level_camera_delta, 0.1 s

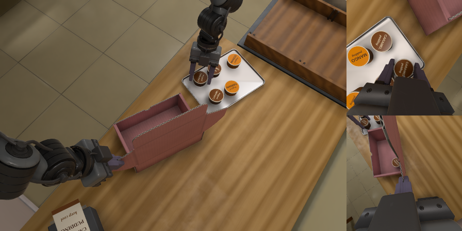R -126 732 195, 43 87 23, 47 0 -88, 2. L 114 892 540, -8 92 -38, -98 0 21, 53. Base. Camera 1721, 2 91 41, 100 -2 0

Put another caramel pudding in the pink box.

R500500500500500500503 L500500500500500500496 B500500500
